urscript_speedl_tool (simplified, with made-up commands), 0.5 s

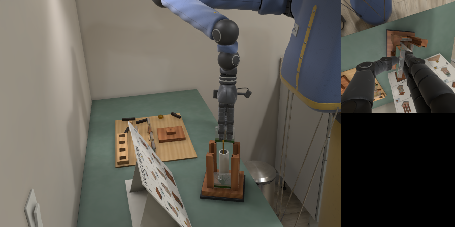R 168 627 1197, -6 99 -16, -20 -17 -97, 5, tips 0 -12 173, 15 16 190, -15 15 190. Base. Camera 850, -2 41 91, 100 6 0

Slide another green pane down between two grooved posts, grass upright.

speedl(in_tool([0.001, -0.004, 0.015, 0.00, 0.00, 0.00]), a=5)
rq_move(255)
set_thumb([0.000, 0.000, 0.000])
set_index([0.000, 0.000, 0.000])
set_middle([0.000, 0.000, 0.000])
set_base([0.000, 0.000, 0.000])
